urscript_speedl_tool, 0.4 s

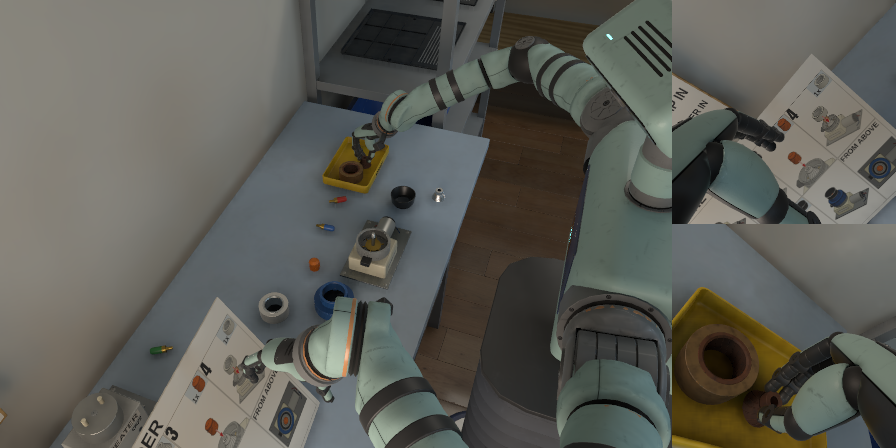R 34 957 1138, 0 100 0, -74 0 67, 10, tips 13 26 104, 20 49 106, 5 50 105. L -84 682 369, 0 100 0, 93 0 -37, 81, tips 13 10 103, 18 -89 104, 3 -90 105. Base. Camera 990, -3 73 69, 100 4 0

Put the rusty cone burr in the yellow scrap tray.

speedl(in_tool([0.001, -0.001, 0.004, 0.00, 0.00, 0.00]), a=5) # right
rq_move(204) # right
set_thumb([-0.003, -0.026, 0.005]) # right
set_index([0.003, 0.018, 0.005]) # right
set_middle([0.000, 0.016, 0.005]) # right
speedl(in_tool([0.000, 0.000, 0.000, 0.00, 0.00, 0.00]), a=5) # left
rq_move(0) # left
set_thumb([0.000, 0.000, 0.000]) # left
set_index([0.000, 0.000, 0.000]) # left
set_middle([0.000, 0.000, 0.000]) # left
set_base([0.000, 0.000, 0.000])
